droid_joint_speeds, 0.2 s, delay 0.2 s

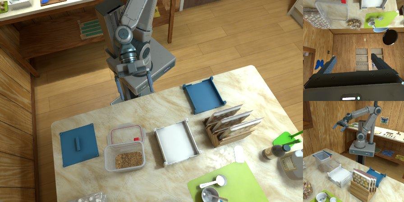R joints 75 -34 14 141 73 38 94, 343 -219 531, 78 -38 -50, 40 91 -7, 110. Torso joints 590. Base. Camera 657 -403 1196, -34 27 -90, 66 75 -2

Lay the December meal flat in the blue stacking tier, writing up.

[0.00, 0.01, -0.01, 0.00, 0.00, 0.00, -0.01, 0.00, 0.000, 0.017, 0.000, 0.20]
